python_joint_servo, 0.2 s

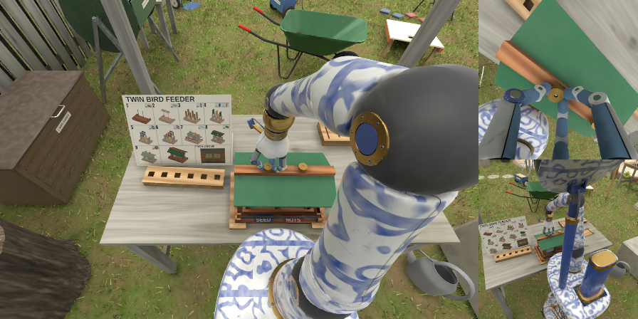R joints -8 6 2 125 0 48 90, 397 58 1035, 1 0 -100, 18 -98 0, 19, tips 0 -21 147, 9 12 144, -8 14 145. Torso joints 579. Base. Head 0 54. Camera 14 150 1594, 59 0 -81, 0 -100 0
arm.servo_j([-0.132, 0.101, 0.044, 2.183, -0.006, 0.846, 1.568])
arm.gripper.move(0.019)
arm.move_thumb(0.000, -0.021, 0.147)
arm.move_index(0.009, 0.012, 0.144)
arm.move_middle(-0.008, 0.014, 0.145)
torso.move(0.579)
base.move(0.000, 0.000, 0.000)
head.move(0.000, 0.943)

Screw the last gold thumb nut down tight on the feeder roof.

arm.servo_j([-0.135, 0.099, 0.046, 2.184, -0.008, 0.850, 1.575])
arm.gripper.move(0.006)
arm.move_thumb(0.000, -0.022, 0.147)
arm.move_index(0.009, 0.013, 0.144)
arm.move_middle(-0.009, 0.014, 0.145)
head.move(0.002, 0.943)
